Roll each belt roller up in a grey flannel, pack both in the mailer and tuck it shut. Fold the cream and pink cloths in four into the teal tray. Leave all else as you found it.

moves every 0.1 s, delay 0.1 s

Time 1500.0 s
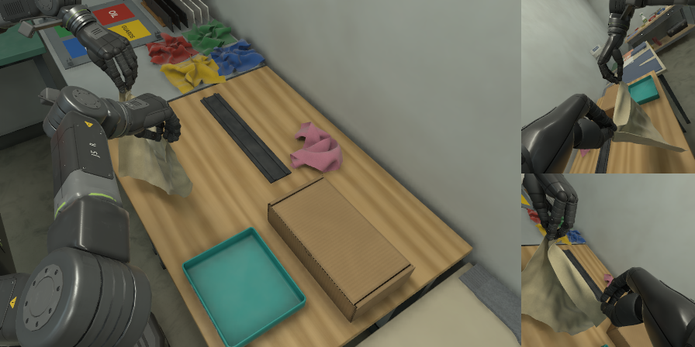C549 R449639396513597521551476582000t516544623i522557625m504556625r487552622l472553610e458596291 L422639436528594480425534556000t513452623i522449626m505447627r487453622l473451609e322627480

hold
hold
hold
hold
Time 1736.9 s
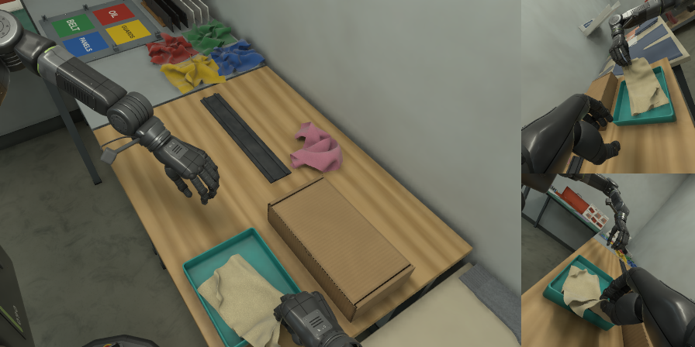C549 R512687321479591535453459578000t517546622i523556626m504550624r487548622l473549609e484671236 L465677387522597488415525547034t515478624i521429626m504428625r487428622l473427609e367613437

hold
hold
R497497502499499499500
R494496505498499498500 L498499500
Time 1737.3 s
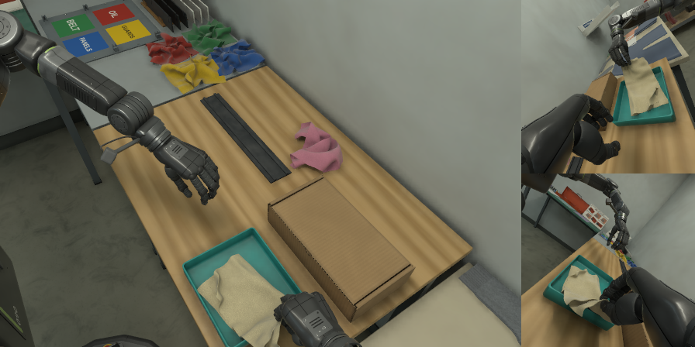C549 R512687321479592534452460578000t517546622i523556626m504550624r487548622l473549609e484671236 L465677387521597488415524547034t515478624i521429626m504428625r487428622l473427609e367613437

R492495507497498498500
R491494507496498497500
R490493508496497497500
R489493509496497497500
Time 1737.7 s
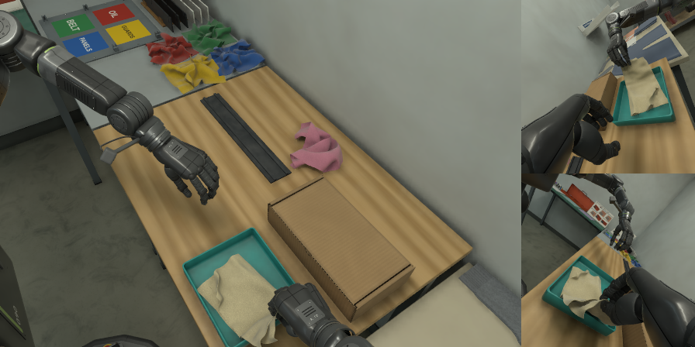C549 R509685324482594529449466579000t517546622i523556626m504550624r487548622l473549609e486670238 L464677387521597488415524547034t515478624i521429626m504428625r487428622l473427609e367612437

R489494509495497497500
R490494509495497496500
R490495509496498497500e505493507
R490496509496498497500
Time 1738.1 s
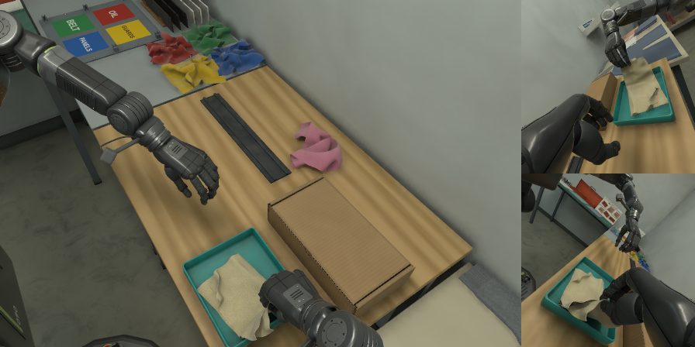C549 R505683328485596522444474579000t517546622i523556626m504550624r487548622l473549609e488668241 L464677387521597488415524547034t515478624i521429626m504428625r487428622l473427609e367612437

R490496508495498496500
R490496509495498496500
R490496510495498496500
R490497509495498496500
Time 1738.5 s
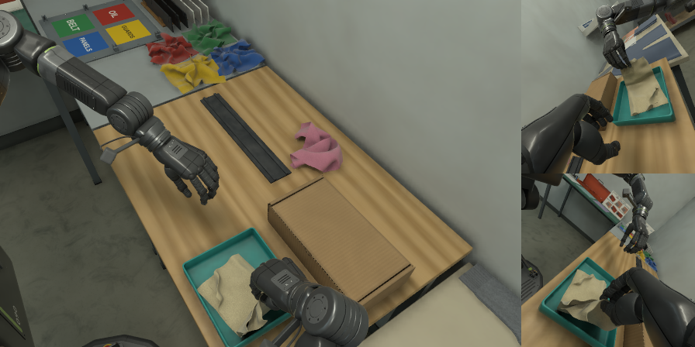C549 R502682331490598514441483579000t517546622i523556626m504550624r487548622l473549609e489666245 L464677387521597488415524547034t515478624i521429626m504428625r487428622l473427609e367612437

R490497509495498496500
R490497509494498495500
R490497510494498495500
R489498510494498496500
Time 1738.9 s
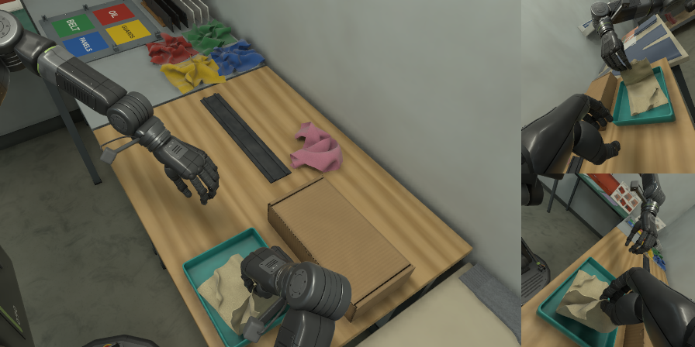C549 R498681335496600506437493578000t517546622i523556626m504550624r487548622l473549609e491664250 L464677387521597488415524547034t515478624i521429626m504428625r487428622l473427609e367612437

R490499510495499496500
R490500509495499495500
R489500509494498494500
R488501510494498495500
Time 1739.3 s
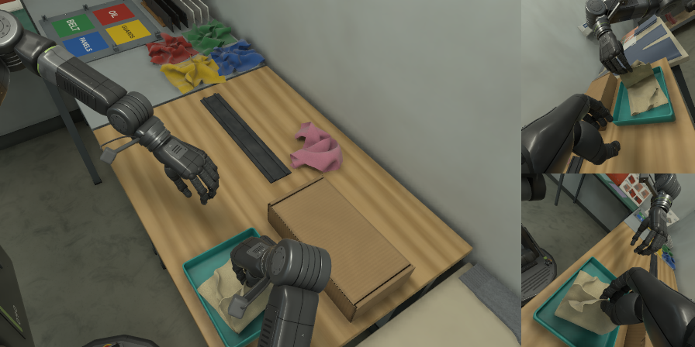C549 R494682339503600497436504576000t517546622i523556626m504550624r487548622l473549609e493663256 L464677387521597488415524547034t515478624i521429626m504428625r487428622l473427609e367612437

R489501511494498495500
R489502510494498495500
R489502510494499494500
R489503510495499495500
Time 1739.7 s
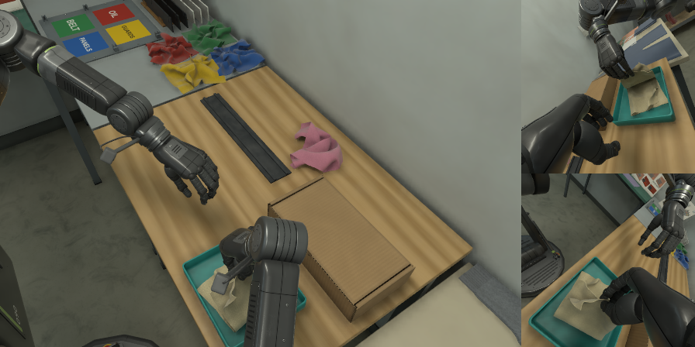C549 R490683343510599488435516574000t517546622i523556626m504550624r487548622l473549609e494661263 L464677387521597488415524547034t515478624i521429626m504428625r487428622l473427609e367612437

R490503509495499495500
R491503508495499495500
R490504508495499495500
R490506508495499495500
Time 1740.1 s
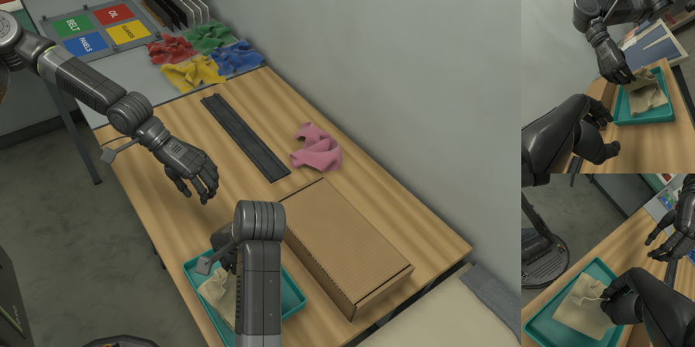C549 R487685347517597481435526572000t517546622i523556626m504551624r487548622l473549609e494660270 L464677387521597488415524547034t515478624i521429626m504428625r487428622l473427609e367612437

R491508508495499495500
R491509508495499495500
R491509507495499495500
R492508506495500496500
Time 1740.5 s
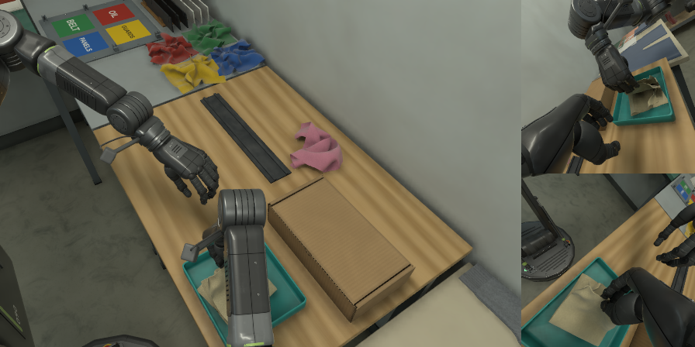C549 R484689350525593474436536568000t517547622i523556626m504551624r487548622l473549609e494660276 L464677387521597488415525547034t515478624i521429626m504428625r487428622l473427609e367612437

R494507505497500497500
R496505504498500498500
R497502501
hold
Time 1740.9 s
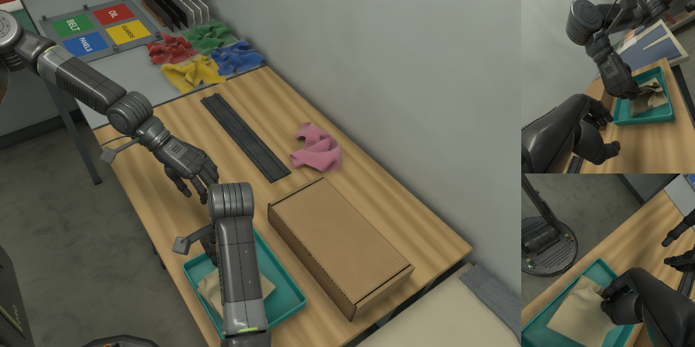C549 R482691352527592470437540567000t517547622i523556626m504551624r487548622l473549609e493660280 L464677387521597488415525547034t515478624i521429626m504428625r487428622l473427609e367612437

hold
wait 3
R500500499
R500500498
hold
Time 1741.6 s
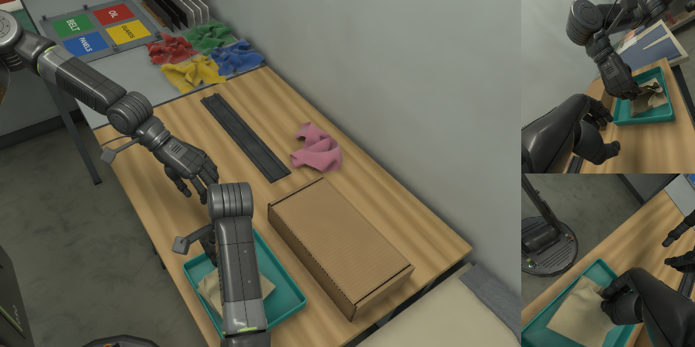C549 R482691352527592471437540567000t517547622i523556626m504551624r487548622l473549609e493661279 L464677387521597488415525547034t515478624i521429626m504428625r487428622l473427609e367612437

hold
hold
hold
R498503501497500497500
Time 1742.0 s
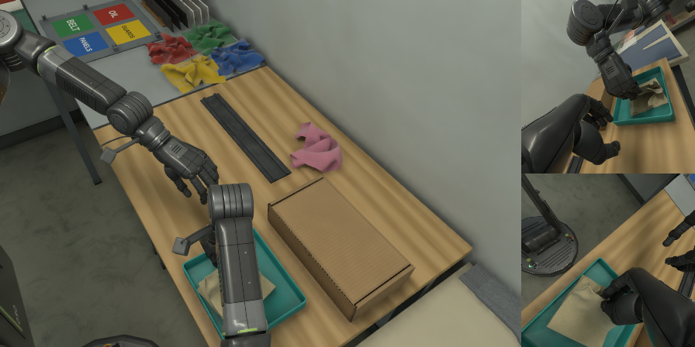C549 R482691351527592471437540567000t517547622i523556626m504551624r487548622l473549609e493661279 L464677387521597488415525547034t515478624i521429626m504428625r487428622l473427609e367612437

R496506503495500495500
R494508505495499495500
R494509505495500495500
R495508504495500495500
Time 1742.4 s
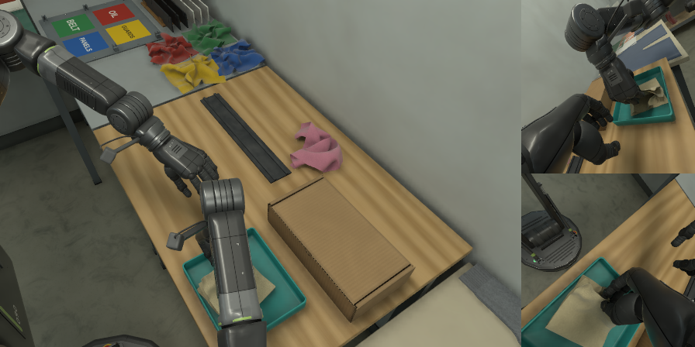C549 R480695353534587464440549563000t517547622i523556626m504551624r487548622l473549609e493660284 L464677387521597488415525547034t515478624i521429626m504428625r487428622l473427609e367612437

R496507503496500496500
R497506502498500497500t502524487
R497506501498500498500
R497504501498500498500
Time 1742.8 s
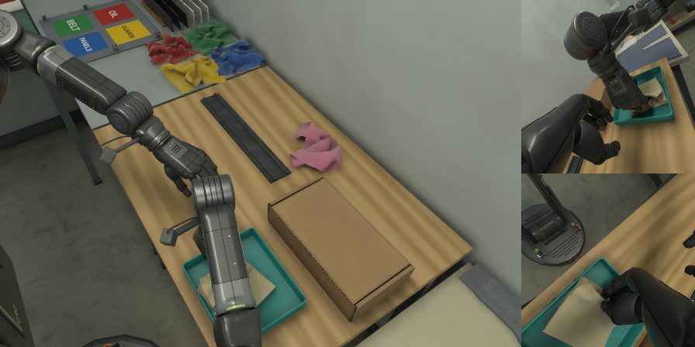C549 R479698354538584460443555561000t517547622i523556626m504551624r487548622l473549609e492661288 L464677387521597488415525547034t515478624i521429626m504428625r487428622l473427609e367612437

R498503500
hold
R500500499
hold
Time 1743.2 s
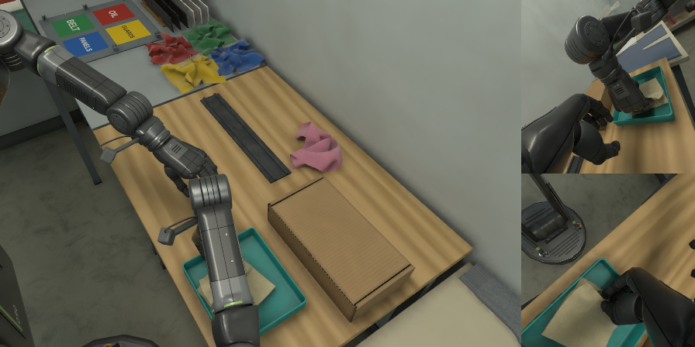C549 R479699355538583459443556560000t517547622i523556626m504551624r487548622l473549609e491661289 L464677387521597488415525547034t515478624i521429626m504428625r487428622l473427609e367612437

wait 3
R499499499 L499499500
Rt501518491i497483493m500495497r500502500l500502500 L499499501501499500500
R499498500t499501499i498495497m500503500r500507500l499508501 L499498502501498500500
R499498500t498492502i498499499m500505501r500506499l500507500 L498498503500498500500
R499498500t498484502i498505498m500511501r500510500l500511500 L497499504500498500500
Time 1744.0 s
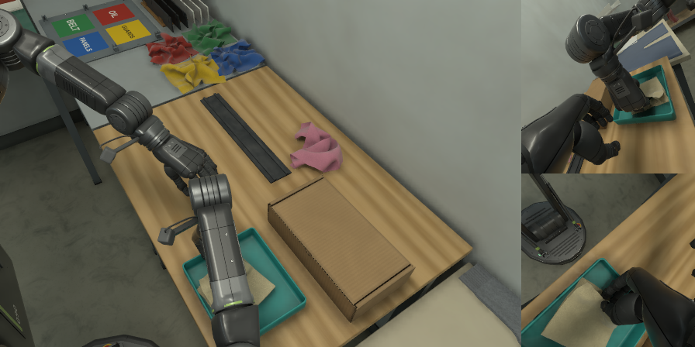C549 R479698355538583459443556560000t517546622i523558626m504553624r487552622l472554610e491661289 L464677388522597489414524545034t515478624i521429626m504428625r487428622l473427609e366611437

R498498500501500501500t498488503i498500499m500505501r500505500l500505499 L497499505500497500500e495504502
Rt499488501i499506499m500507500r500509500l500508500 L498498505500497500500e493504503
R498498499501500501500t500497500i500503500m500502500r500505500l500504500e501497499 L497498506500497500500e493505503
R497496501501500501500t500495500i501507501m500506500r500508500l500508500 L496497508501496500500e492503502
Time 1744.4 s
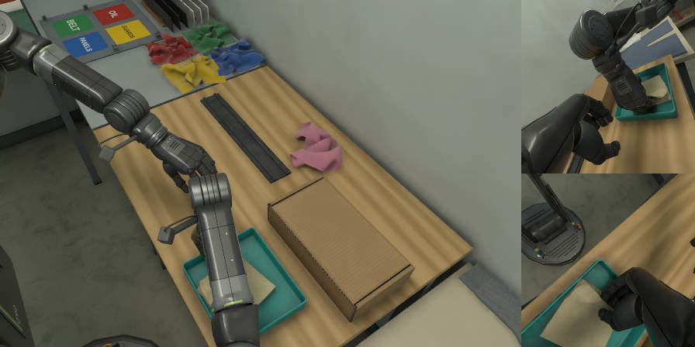C549 R478698355538583460443555561015t515531625i520561625m504561625r487561621l472563609e491661289 L463677391522597489413524542034t515478624i521429626m504428625r487428622l473427609e364613437

R495495503502500502500t500499500i501502501m500502500r500503500l500503500 L496497510501495500500e492504502
R493495505503500502500t500496500i500504500m500504500r500504500l500504500 L495497513501494501500e489509504
R493494506503500503500t500499500i500501500m500501500r500501500l500501500 L494497515500493501500e487509504
R494493505503500503500t500498500i500503500m500502500r500502500l500502500 L493497515500493501500e486506503
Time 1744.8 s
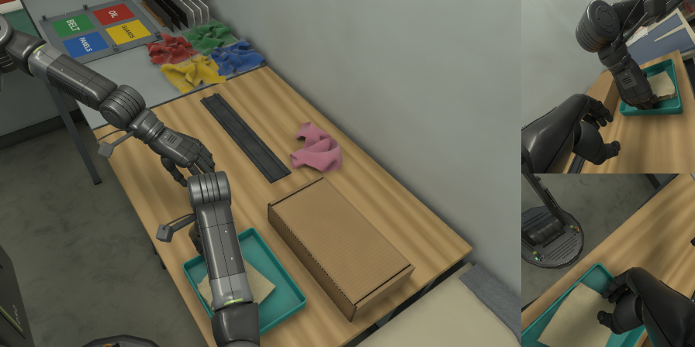C549 R476697357536586462441552562023t515528625i521565625m504566625r487566622l473568609e491660290 L461676396522597492409523535034t515478624i521429626m504428625r487428622l473427609e359616439

R495492504504500503500t500498500m500502500r500502500l500502500 L494497515500493501500
R496490502505501504500 L495497514501493501500
R498488500505502505500i500501500 L495497514501493501500
R500486499506503506500m500501500 L495496513501493500500
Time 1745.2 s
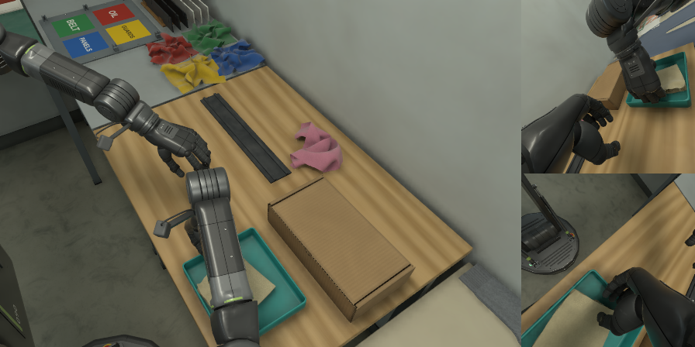C549 R474693359530589467439545566027t514526624i521568626m504568625r487568622l473570609e491660289 L459675403521598495406522526034t515478624i521429626m504428625r487428622l473427609e354617439

R500485499507504507500t501499500i500501500m500501500r500501500l500501500 L495496513500493500500
R500484498508505507500 L495497513500493500500
R500483498508506507500i500501500m500501500r500501500l500501500 L496497513500493501500
R500484499508506506500t500499500 L496497513501493501500
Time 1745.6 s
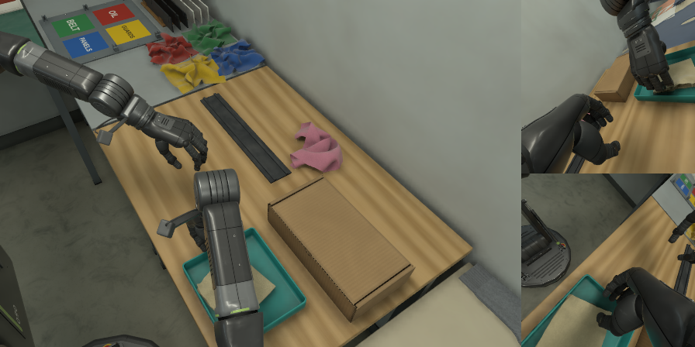C549 R474687360520595475440532573029t515525624i521569626m504569625r487569622l473571609e492661284 L457674409522598497404522516034t515478624i521429626m504428625r487428622l473427609e350617439

R500485499509506505500i500501500m500501500r500501500l500501500 L496497514501493501500
R501486499509507505500 L495498514500492501500
R502486500510509505500t500499500i500501500m500501500l500501500 L495498515500491501500
R502487501511510506500 L495498516500491501500
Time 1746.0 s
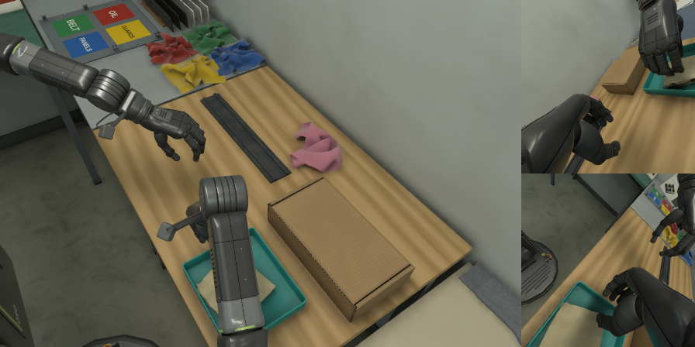C549 R474682360510599486446517582030t515524624i521570626m504570625r487570622l473572609e493662279 L455673415520598499402520505034t515478624i521429626m504428625r487428622l473427609e347618439

R503487501512511506500t500499500r500501500l500501500 L496498516501491501500
R503488502512512506500 L496499516501491501500
R504488502512512505500t500499500i500501500m500501500 L495499515500491501500
R504490502510511505500 L495498514500492501500
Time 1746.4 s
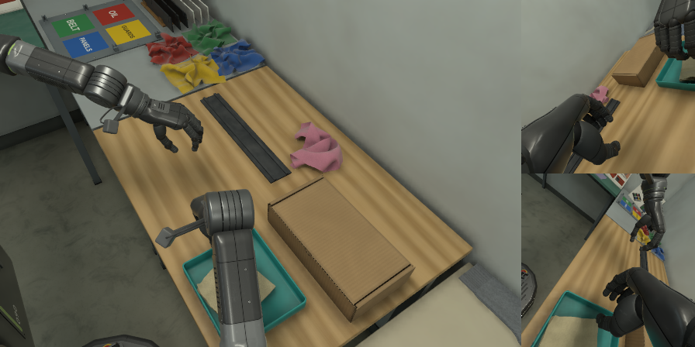C549 R475677362501600502460498591032t515524624i521570626m504570625r487571622l473573609e493666272 L453673423519598502402519492034t515478624i521429626m504428625r487428622l473427609e344619439

R503491502509510504500t500499500r500501500l500501500 L496498512500492501500
R503493501508508503500 L497498510500494501500
R502494500506506503500 L498498507500496501500
hold
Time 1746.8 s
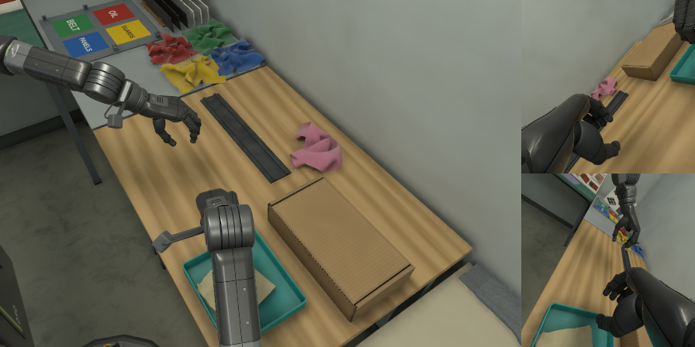C549 R476673364496599515472485595033t515523624i521571626m504571625r487572622l473574609e492669268 L452673428517598503403518483034t515478624i521429626m504428625r487428622l473427609e343619439

L500499500
hold
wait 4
L500498497
hold
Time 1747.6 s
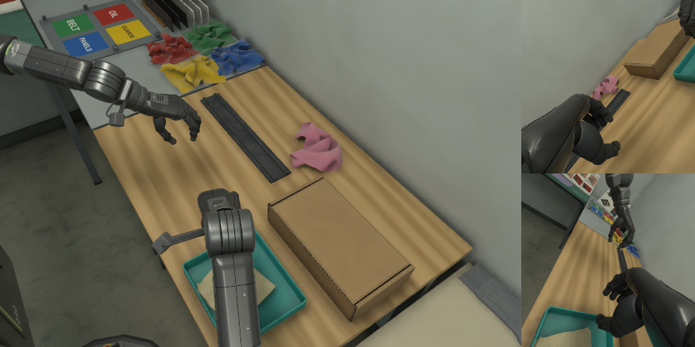C549 R476673364496599516474483595033t515523624i521571626m504571625r487572622l473574609e492669267 L452673429517598504403517481034t515478624i521429626m504428625r487428622l473427609e344619439

hold
L500499499
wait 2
B503502500
B510510500
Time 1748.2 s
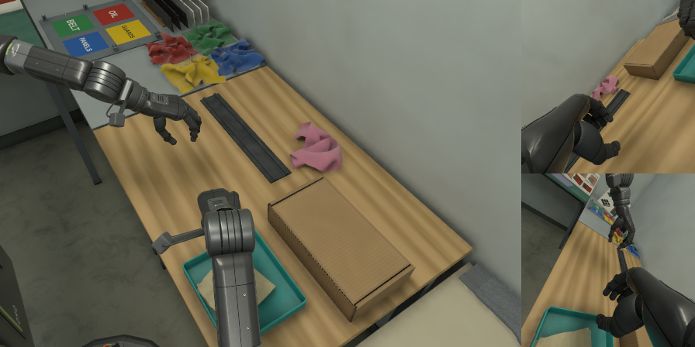C549 R476673364496599516474483595033t515523624i521571626m504571625r487572622l473574609e492669268 L452673429517598504403517482034t515478624i521429626m504428625r487428622l473427609e344619440

B520520500
R500500504500500500500 B529529500
B537537500
B541541500
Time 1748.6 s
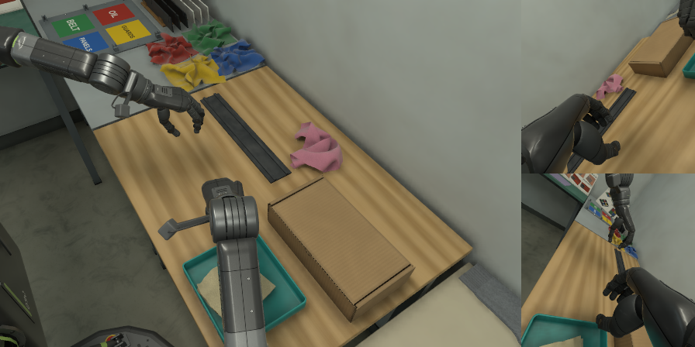C549 R479673376496598517474483595033t515523624i521571626m504571625r487572622l473574609e495669284 L455673441517598504403518482034t515478624i521429626m504428625r487428622l473427609e347619456

B542542500
B539539500
B534534500
R499498496 B526526500
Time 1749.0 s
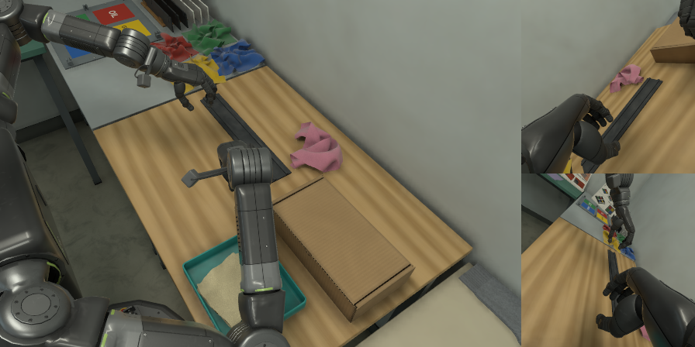C549 R484673402495599516474483595033t515523624i521571626m504571625r487572622l473574609e500669307 L460674467517599503403517481034t515478624i521429626m504428625r487428622l473427609e352619479

B516516500
hold
hold
hold
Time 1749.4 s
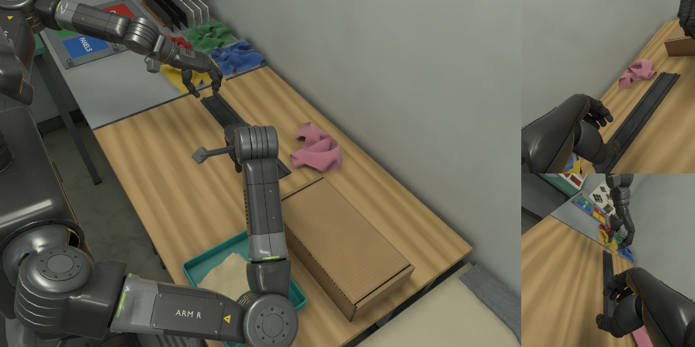C549 R486673410496599516474483595033t515523624i521571626m504571625r487572622l473574609e501669312 L462673475517599503403517482034t515478624i521429626m504428625r487428622l473427609e353619485

hold
hold
hold
hold
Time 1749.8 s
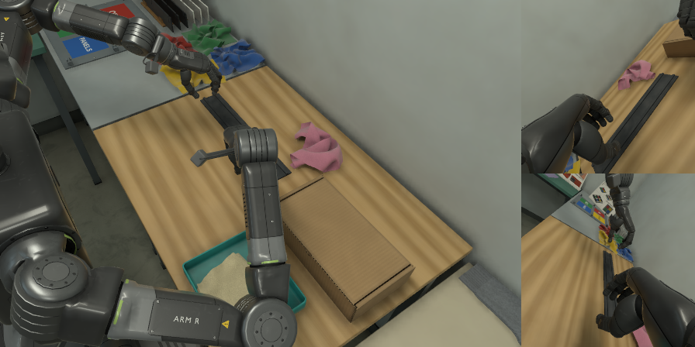C549 R486673410496599516474483595033t515523624i521571626m504571625r487572622l473574609e501669313 L462673474517598504403517482034t515478624i521429626m504428625r487428622l473427609e353619485

hold
hold
hold
R501499499 L501499499
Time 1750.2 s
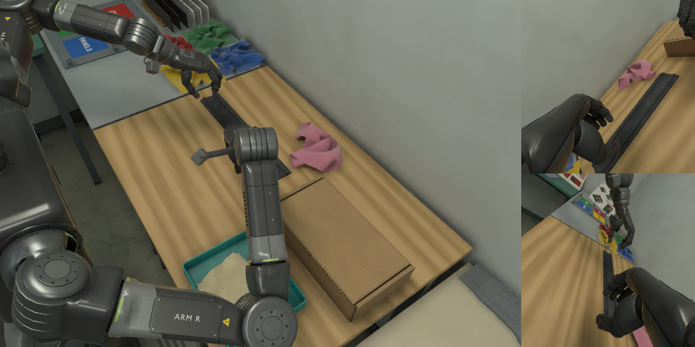C549 R486673410496599516474483595033t515523624i521571626m504571625r487572622l473574609e501669313 L462673474517598504403517482034t515478624i521429626m504428625r487428622l473427609e353619485

R505500501500503500500 L505500501
R510500503500507500500t500499500i500501500m500501500 L509500502r500499500l500499500
R515500505499510500500 L514500503500500501500
R519499507499512500500 L517500504
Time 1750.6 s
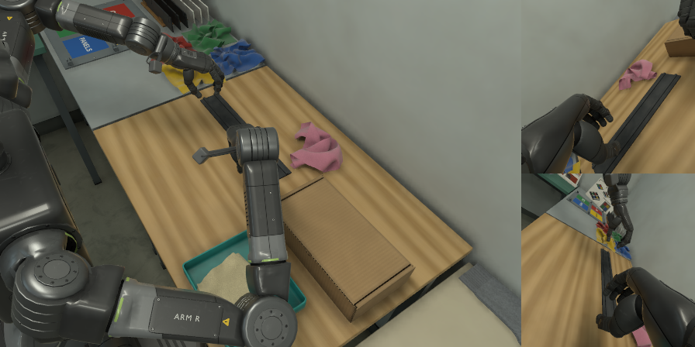C549 R489673411497599516480483597034t515522624i521571626m504572625r487572622l473574609e502668313 L464674475517599503403517482034t515478624i521429626m504428625r487428622l473426609e357618485

R523500508499513500500 L520500505500500501500
R524500508500515500500r500501500l500501500 L522501505t500501500
R525500509500515500500 L523501506500500501500
R526500509499516499500 L523502506e525494497
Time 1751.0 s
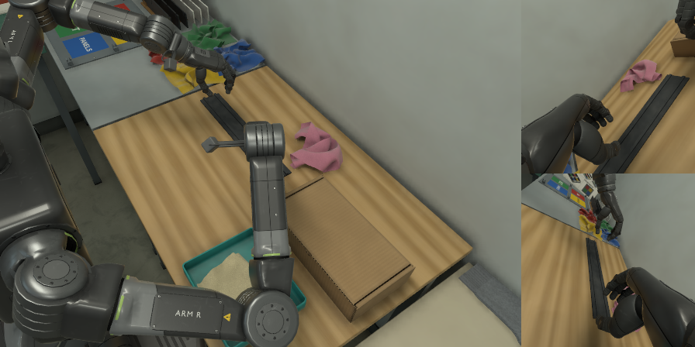C549 R499674415499599516500484599035t515522624i521572626m504572626r487572622l473574609e502667316 L473674478515599503403515482034t515478624i521429626m504428625r487427622l473426609e367617485

R526501508499515499500 L523501505
R525501507499514500500 L522502504500499501500
R524501506499513500500 L522503503
R525501505499513500500 L523502502
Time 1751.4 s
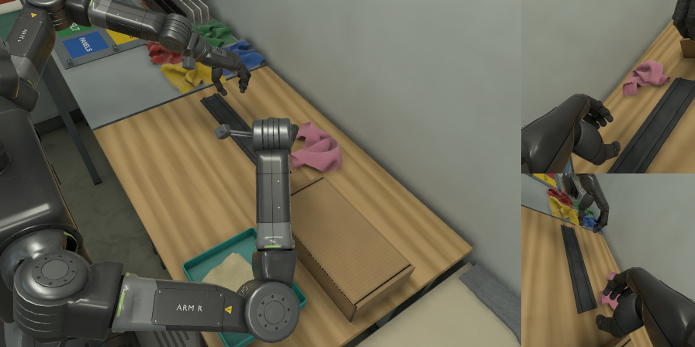C549 R510674418502599513521486597035t515522624i521572626m504572626r487573622l473575609e502665319 L483676480513599503403513481035t515478624i521429626m504428625r487427622l473426609e377616483

R528502503499514500500 L524504501500500500500
R529503502499514500500 L525505500500500501500
R529503500499513500500 L526505498
R528504499500513500500 L526504497500500501500
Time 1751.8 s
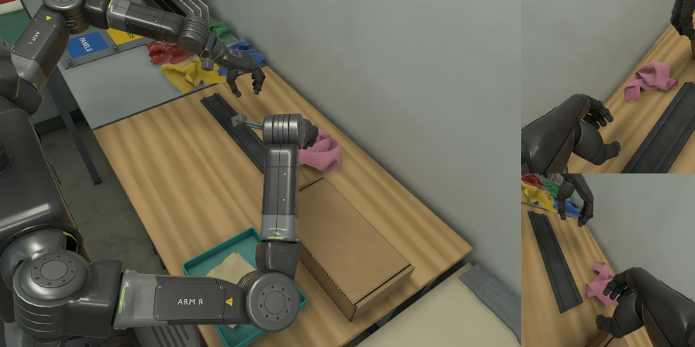C549 R522676420504599511539488591035t515522624i521572626m504572626r487573622l473575609e502664322 L493678481512599502403512481035t515478624i521429626m504428625r487427622l473426609e388618481

R526503499500512500500 L523504498e526503491
R523503499499510499500 L520504498
R518501499499508499500 L515503498500500500500
R513501499500506500500 L511503498
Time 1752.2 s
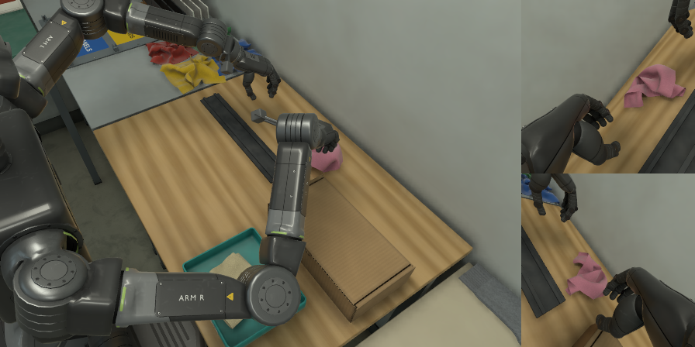C549 R533678420506599509553490584035t515522624i521572626m504572626r487573622l473575609e502663324 L503680480510599502402511481035t515478624i521428626m504428625r487427622l473426609e398619478

hold
R502499499
L499498499
hold
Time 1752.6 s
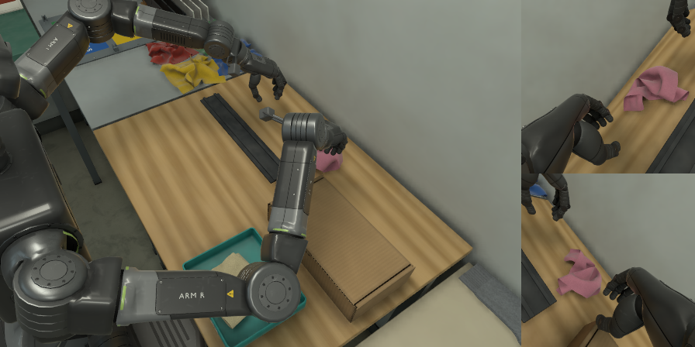C549 R535678420506599509557489582035t515522624i521572626m504572626r487573622l473575609e502663325 L505681480510599502402510481035t515478624i521429626m504428625r487427622l473426609e399620477

hold
hold
R499499499
L499499500
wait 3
L507502499501498500500
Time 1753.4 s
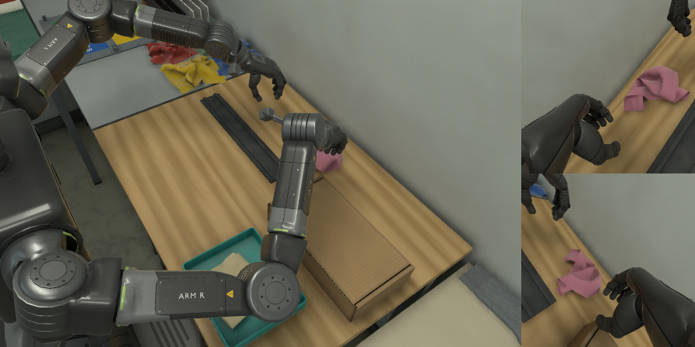C549 R535678420506599509557489582035t515522624i521572626m504572626r487573622l473575609e502663325 L505681480510599502402511481035t515478624i521429626m504428625r487427622l473426609e399620477

L515506498501496499500i500501500r500501500l499501500
L522509496501495498500t501495500i499503500m500501500
L526510496501494497500t500498500i500501500r500502500l500502500
L529512496501493497500t501496500i500502500l500501500
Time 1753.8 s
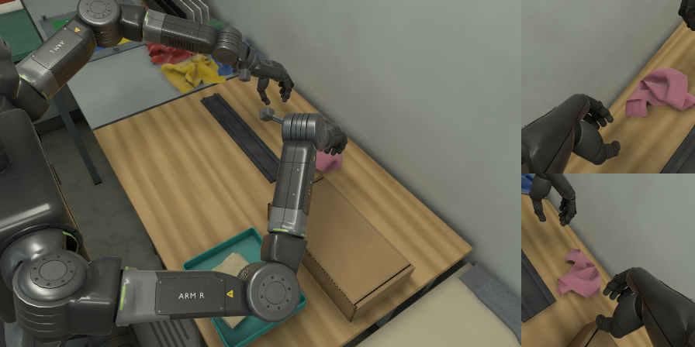C549 R535678420506599509557489582035t515522624i521572626m504572626r487573622l473575609e502663325 L514685479512599504404513474031t515476624i521430626m504429625r487429622l472427609e407622473

L530513496501493497500t500500501i500501500m500502500r500502500l500501500
L528512496501494497500t500500501l500501500e529512479
L525511495501494497500t500501500
L521510495501494498500i500499500
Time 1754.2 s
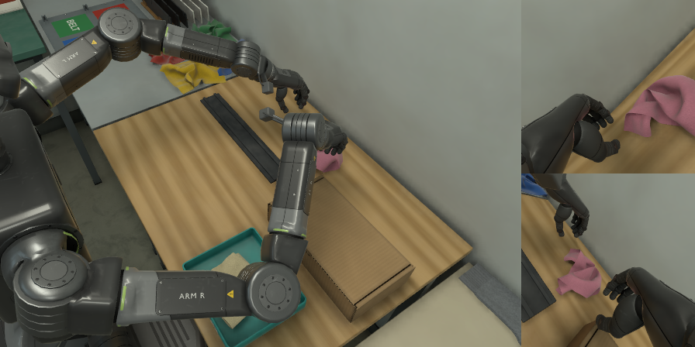C549 R535678420506599509557489582035t515522624i521572626m504572626r487573622l473575609e502663325 L526690478515599506408516466029t515476625i521431626m504431625r487430622l472428609e419627465

L518510495501495498500
L516510496501496499500e518522484
L515509496501496499500
L511509497
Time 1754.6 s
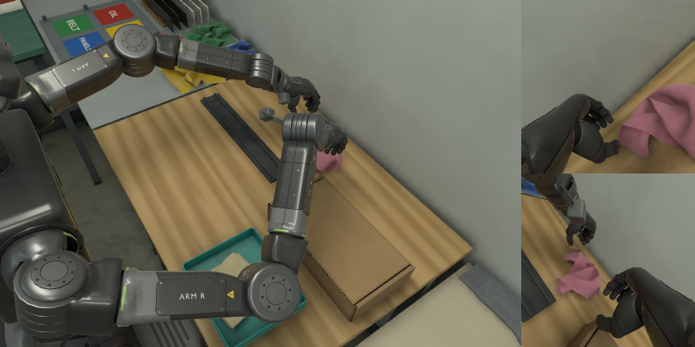C549 R535678420506599509557489582035t515522624i521572626m504572626r487573622l473575609e502663325 L534695476516598508410518460030t515476624i521430626m504431625r487430622l473428609e427635458

L507508497501498499500
L502508499
L500509499
L498509500
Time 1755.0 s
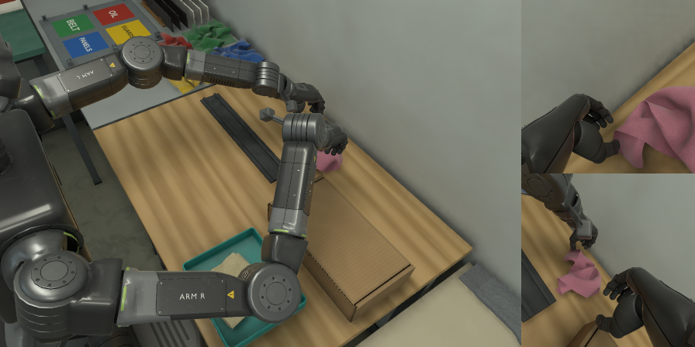C549 R535678420506599509557489582035t515522624i521572626m504572626r487573622l473575609e502663325 L536699476517598509411519458030t515476624i521430626m504431625r487430622l473428609e429638455

L498509499
L498509500
L498509500
L499507500
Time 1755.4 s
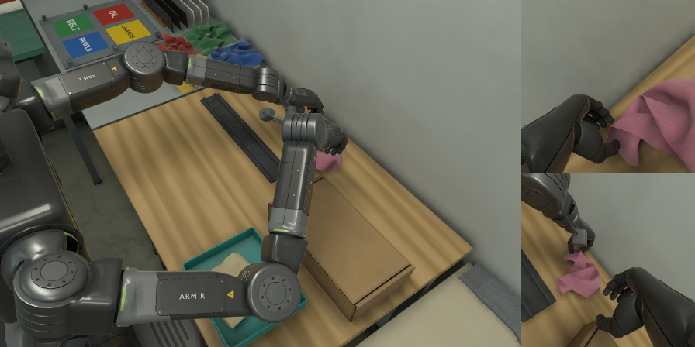C549 R535678420506599509557489582035t515522624i521572626m504572626r487573622l473575609e502663325 L536704476517598509411519458030t515476624i521430626m504431625r487430622l473428609e430641455

L499506499
L498505499
L498504499
hold
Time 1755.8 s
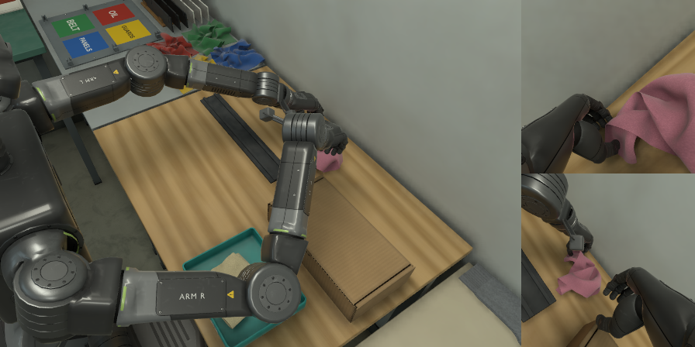C549 R535678420506599509557489582035t515522624i521572626m504572626r487573622l473575609e502663325 L536706476517598509411519458030t515476624i521430626m504431625r487430622l473428609e430643454

hold
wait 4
L497499499
hold
L498499500
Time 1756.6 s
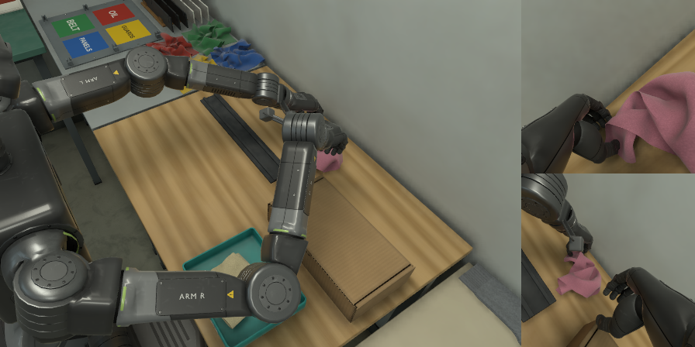C549 R535678420506599509557489582035t515522624i521572626m504572626r487573622l473575609e502663325 L536706476517598509411519458030t515475624i521430626m504431625r487431622l473428609e430643454

hold
hold
L497499499t500498500i500502500r500504500l500505500
L497499499499500500500t500493499i500504499m500501500r500506500l500506500
